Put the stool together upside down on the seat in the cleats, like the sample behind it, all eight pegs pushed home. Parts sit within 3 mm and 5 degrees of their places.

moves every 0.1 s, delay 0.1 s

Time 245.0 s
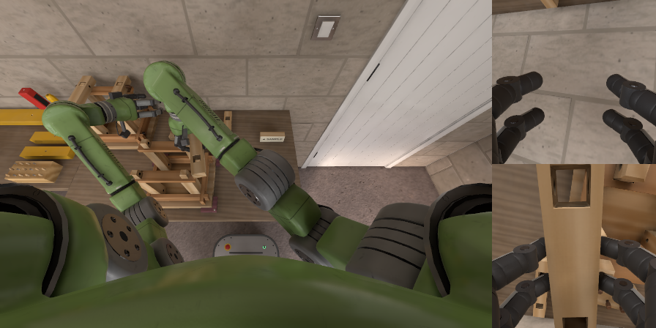C563 R452633332502600501401502489035t519474646i518525646m482525646r482474646e508587282 L416621369538553576408514536055t518536646i518465647m482464646r482536646e433625268 E500563

R477508485500512501500e487504498
R490506492e494503499
R498501496500502501500e499501500
Re500500501
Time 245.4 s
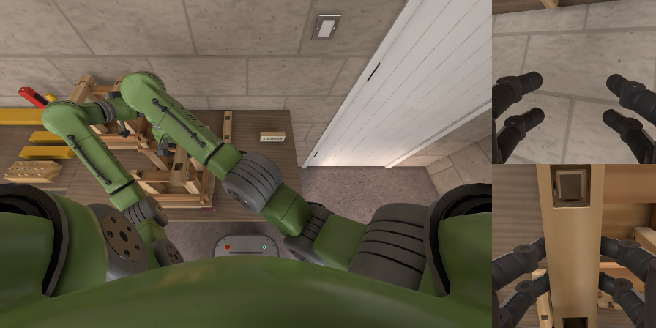C564 R446635328501600500400501500035t519474646i518525646m482525646r482474646e505588281 L416620369538553576408514536055t518536646i518465647m482464646r482536646e433625268 E500563

hold
hold
R502501499
R502503500
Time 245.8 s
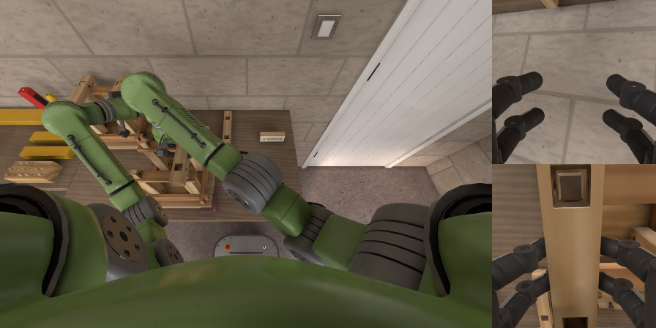C564 R446635328501600500400501500035t519474646i518525646m482525646r482474646e505588281 L416620369538553576408514536055t518536646i518465647m482464646r482536646e433625268 E500563

R503504500500499501500
R503503499
R502504499
R501505499
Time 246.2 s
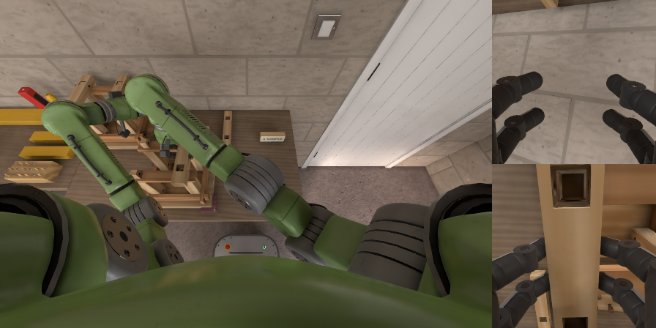C564 R446637328500600500400500499035t519474646i518525646m482525646r482474646e505590280 L416620369538553576408514536055t518536646i518465647m482464646r482536646e433625268 E500563

R501505499
R501504498
R502505498
R501505499
